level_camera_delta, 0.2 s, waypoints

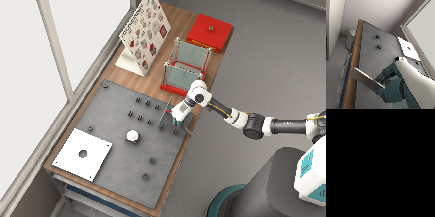R 206 1503 815, 2 100 -2, -76 0 -65, 0, tips 15 39 124, 24 53 125, 7 53 125, -9 40 59, -21 39 54. Base. Camera 1583, 7 86 51, 100 -8 0

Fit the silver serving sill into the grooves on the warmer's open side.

R500485501500500500500t502518493i498491496m499491495r499501499l500500499 B500500500
